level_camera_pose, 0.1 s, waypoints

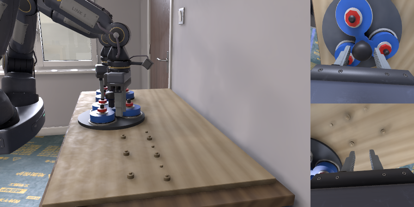R -105 231 755, 0 100 0, -9 0 -100, 35. L -176 243 1002, 0 100 0, 95 0 30, 57. Base. Camera 358, 0 27 96, 100 0 0
R474558439500600500491500400035 L456561500500600500595500530057 B500500500

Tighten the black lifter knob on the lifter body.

L456561501500600500554500584057
